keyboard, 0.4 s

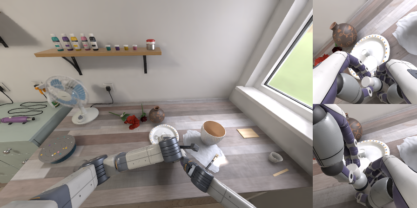R 69 616 302, -75 62 25, 33 1 94, 27, tips 15 25 124, 21 67 126, 4 67 125, -12 60 121, -28 62 109. L 64 554 302, 0 100 0, 1 0 -100, 17, tips 15 -29 124, 23 -61 125, 7 -62 124, -10 -43 56, -22 -42 51. Base. Head 4 38. Camera 661, 0 62 79, 100 0 0

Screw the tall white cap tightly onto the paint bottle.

R> x15 L> d1 r1 w1 x14 thumb 0 4 2 index -1 -2 1 middle 1 -2 1
